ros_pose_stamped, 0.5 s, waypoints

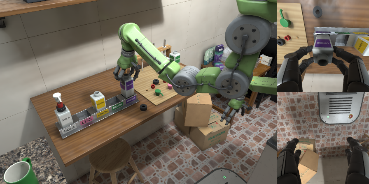R 252 -187 713, 0 0 -100, 0 100 0, 126, tips 18 -74 147, 18 74 147, -18 74 147, -18 -74 147. L 530 382 1052, 20 2 -98, -8 100 0, 45, tips 18 30 146, 18 -31 146, -18 -31 146, -18 31 146. Base. Camera -244 773 1584, 70 -41 -58, -53 -85 -3
right_pose: {position: {x: 0.2516, y: -0.1873, z: 0.7128}, orientation: {x: 0.000, y: -1.000, z: 0.000, w: 0.001}}
right_gripper: {position: 0.1261}
right_thumb: {thumb_x: 0.0184, thumb_y: -0.0738, thumb_z: 0.1467}
right_index: {index_x: 0.0184, index_y: 0.0737, index_z: 0.1467}
right_middle: {middle_x: -0.0184, middle_y: 0.0737, middle_z: 0.1467}
right_ring: {ring_x: -0.0184, ring_y: -0.0737, ring_z: 0.1467}
left_pose: {position: {x: 0.5300, y: 0.3821, z: 1.0520}, orientation: {x: -0.041, y: 0.994, z: 0.005, w: 0.102}}
left_gripper: {position: 0.0453}
left_thumb: {thumb_x: 0.0184, thumb_y: 0.0305, thumb_z: 0.1458}
left_index: {index_x: 0.0184, index_y: -0.0309, index_z: 0.1461}
left_middle: {middle_x: -0.0184, middle_y: -0.0305, middle_z: 0.1459}
left_ring: {ring_x: -0.0184, ring_y: 0.0309, ring_z: 0.1458}
base: {forward: 0.0000, left: 0.0000, turn_left: 0.000}

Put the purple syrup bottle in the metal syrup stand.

right_pose: {position: {x: 0.2515, y: -0.1872, z: 0.7129}, orientation: {x: 0.000, y: -1.000, z: 0.000, w: 0.000}}
left_pose: {position: {x: 0.5296, y: 0.3827, z: 1.0244}, orientation: {x: -0.042, y: 0.994, z: 0.005, w: 0.102}}
left_gripper: {position: 0.0304}
left_thumb: {thumb_x: 0.0184, thumb_y: 0.0030, thumb_z: 0.1363}
left_index: {index_x: 0.0184, index_y: 0.0087, index_z: 0.1297}
left_middle: {middle_x: -0.0184, middle_y: 0.0080, middle_z: 0.1296}
left_ring: {ring_x: -0.0184, ring_y: -0.0077, ring_z: 0.1295}
base: {forward: 0.0001, left: 0.0000, turn_left: 0.000}
